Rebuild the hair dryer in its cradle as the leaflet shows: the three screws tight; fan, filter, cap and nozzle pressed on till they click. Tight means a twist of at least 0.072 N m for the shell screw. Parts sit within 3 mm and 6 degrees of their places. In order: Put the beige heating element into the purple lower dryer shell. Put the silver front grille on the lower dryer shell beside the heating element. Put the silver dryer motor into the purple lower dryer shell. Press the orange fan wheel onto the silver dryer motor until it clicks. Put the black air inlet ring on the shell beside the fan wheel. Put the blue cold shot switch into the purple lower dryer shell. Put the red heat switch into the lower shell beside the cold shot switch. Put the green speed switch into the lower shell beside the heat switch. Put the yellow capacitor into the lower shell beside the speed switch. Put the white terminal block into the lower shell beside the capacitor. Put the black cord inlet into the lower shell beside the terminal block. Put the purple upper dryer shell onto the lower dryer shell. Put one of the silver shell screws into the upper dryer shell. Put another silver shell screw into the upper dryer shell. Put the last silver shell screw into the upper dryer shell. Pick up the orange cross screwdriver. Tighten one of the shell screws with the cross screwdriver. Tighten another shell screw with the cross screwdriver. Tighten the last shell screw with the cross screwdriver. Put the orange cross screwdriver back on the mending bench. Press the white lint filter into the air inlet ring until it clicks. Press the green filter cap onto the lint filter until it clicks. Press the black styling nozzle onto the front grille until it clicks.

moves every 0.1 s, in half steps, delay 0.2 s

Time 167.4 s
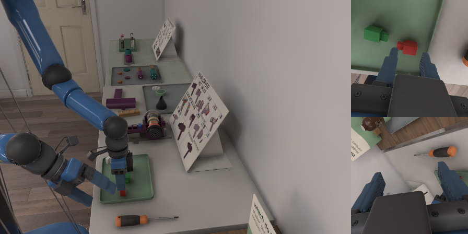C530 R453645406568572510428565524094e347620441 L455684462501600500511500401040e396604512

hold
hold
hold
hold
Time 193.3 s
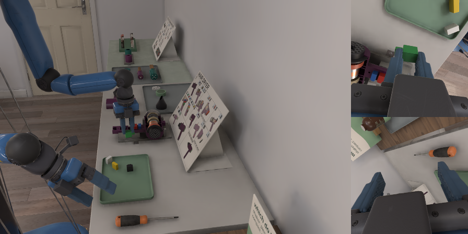C530 R453645406568572510428565524094e347620441 L453669530500600499415500447025e373619543

L493494582500398500500
L491504578500404500500
L492520569501414502500
L493532550503438501500
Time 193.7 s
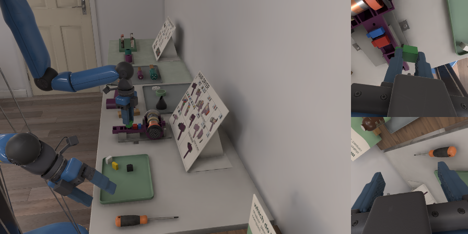C530 R453645406568572510428565524094e347620441 L451668548500600499476500403025e371619547

L498536522502472499500
L500530504
L499514498500500500500
hold
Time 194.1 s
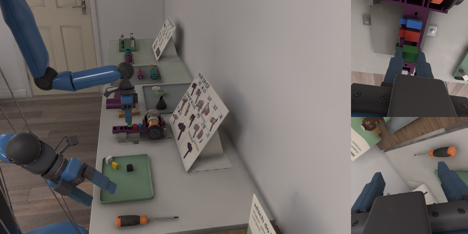C530 R453645406568572510428565524094e347620441 L450675557500600500513500401025e371619548

hold
hold
hold
hold
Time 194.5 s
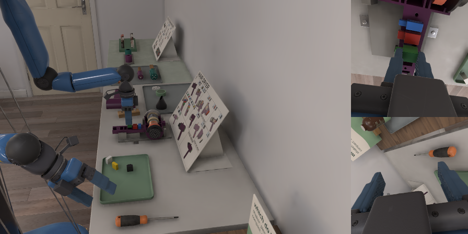C530 R453645406568572510428565524094e347620441 L450676557500600500513500401025e371619548

hold
hold
hold
hold
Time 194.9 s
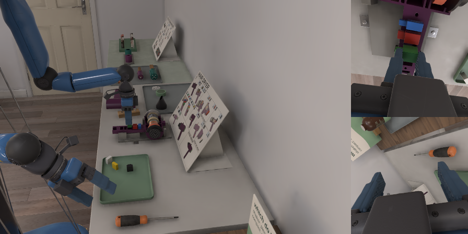C530 R453645406568572510428565524094e347620441 L450676557500600500513500401025e371619548

hold
hold
hold
hold
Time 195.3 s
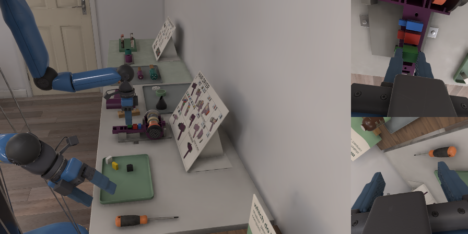C530 R453645406568572510428565524094e347620441 L450676557500600500513500401025e371619548

hold
hold
hold
hold
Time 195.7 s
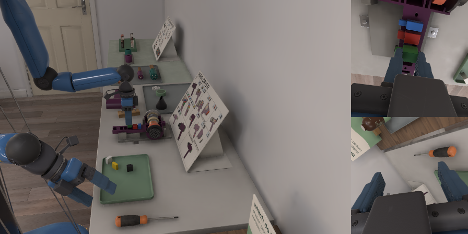C530 R453645406568572510428565524094e347620441 L450676557500600500513500401025e371619548

hold
hold
hold
hold
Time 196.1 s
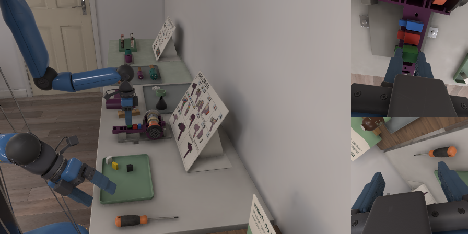C530 R453645406568572510428565524094e347620441 L450676557500600500513500401025e371619548

hold
hold
hold
hold
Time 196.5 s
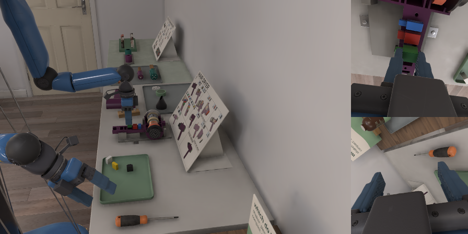C530 R453645406568572510428565524094e347620441 L450676557500600500513500401025e371619548

hold
hold
hold
hold
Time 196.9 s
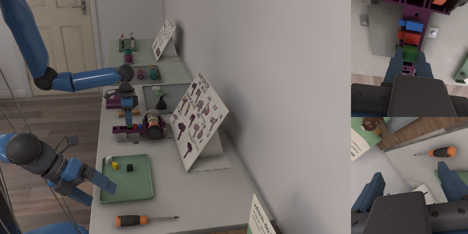C530 R453645406568572510428565524094e347620441 L450676557500600500513500401025e371619548

hold
hold
hold
hold
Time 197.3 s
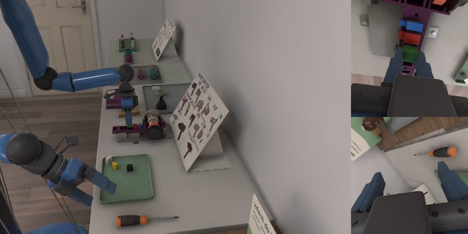C530 R453645406568572510428565524094e347620441 L450676557500600500513500401025e371619548

hold
L500500500
L500504500
L498508501
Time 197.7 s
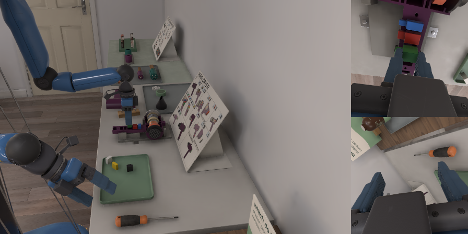C530 R453645406568572510428565524094e347620441 L450676557500600500513500401025e371619548

L498510501
L500510500
L500508500
L500508500
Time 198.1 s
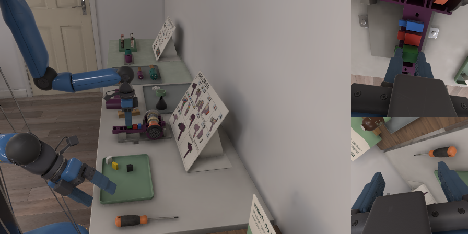C530 R453645406568572510428565524094e347620441 L450678557500600500513500401025e370619548

L500510500
L500510500
L500510500
L500508500
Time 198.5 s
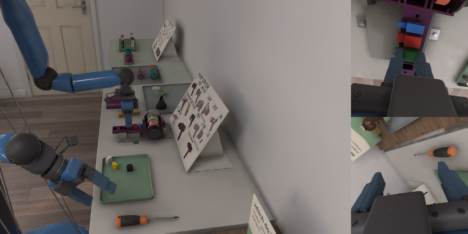C530 R453645406568572510428565524094e347620441 L450680557500600500513500401025e371619548

hold
hold
hold
hold
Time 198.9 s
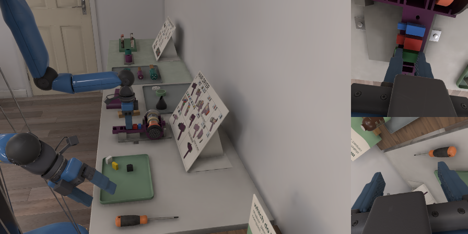C530 R453645406568572510428565524094e347620441 L450681557500600500513500401025e371619548

hold
L498502501500500500514
L500502500500500500513
hold
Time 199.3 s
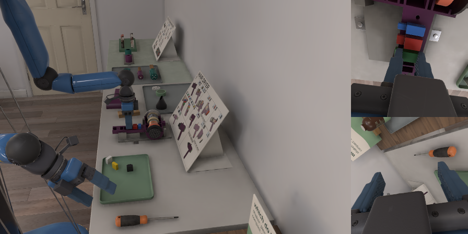C530 R453645406568572510428565524094e347620441 L450681557500600500512500401025e370619548

hold
L500500500
hold
L499492498
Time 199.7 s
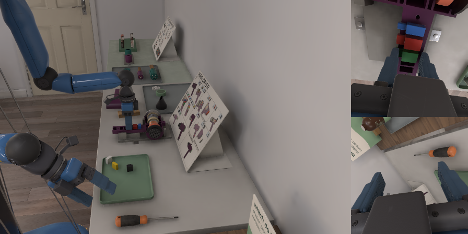C530 R453645406568572510428565524094e347620441 L450682557500600500513500401038e371619548

L499472498
L497456486500494500500
L491462450500482500500
L487480417500472500500
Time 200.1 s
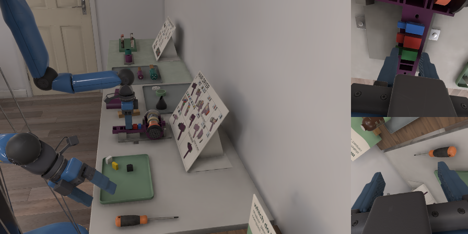C530 R453645406568572510428565524094e347620441 L450678556500600500513500401038e370619547

L487496400500466500500
L485508394500464500500
L484516392498464501500
L485520394498464501500
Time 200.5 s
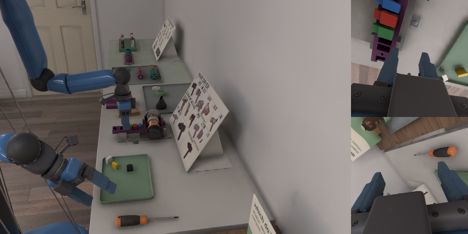C530 R453645406568572510428565524094e347620441 L447674538500600501534500406038e367620544

L488522395498462501500
L486526396498464501500
L486530402498466501500
L489530414500470500500
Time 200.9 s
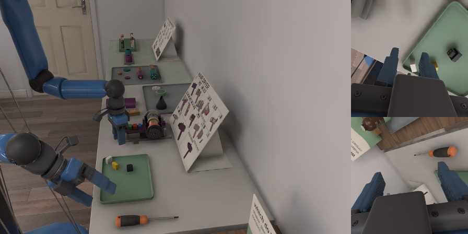C530 R453645406568572510428565524094e347620441 L444679515500600501559501419038e369619541

L491526437500478500500
L495518459497486499500
L497508482
hold
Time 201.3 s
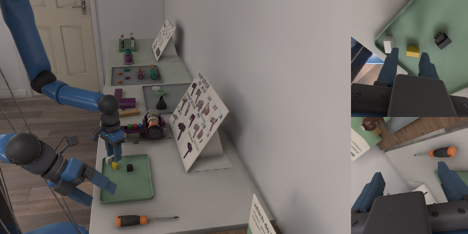C530 R453645406568572510428565524094e347620441 L442684498500600501573501432038e373618537

hold
L500500500
hold
hold
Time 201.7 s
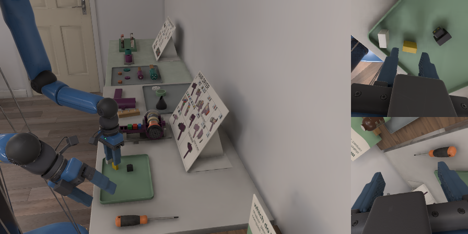C530 R453645406568572510428565524094e347620441 L442685497500600500574500433038e373618537

hold
hold
hold
hold
